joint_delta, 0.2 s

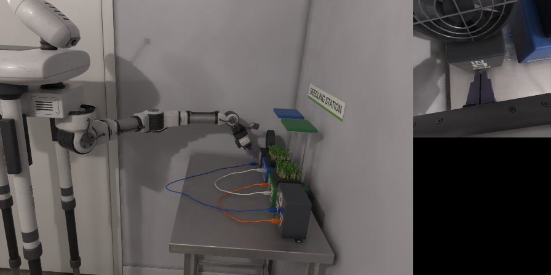R joints -55 90 89 49 -93 -55 7, 956 356 53, 58 1 -81, 1 -100 -1, 0. Torso joints 612. Camera 657 -1081 612, 4 95 -32, 100 -2 5

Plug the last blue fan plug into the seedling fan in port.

R441557586642531557287531 T495
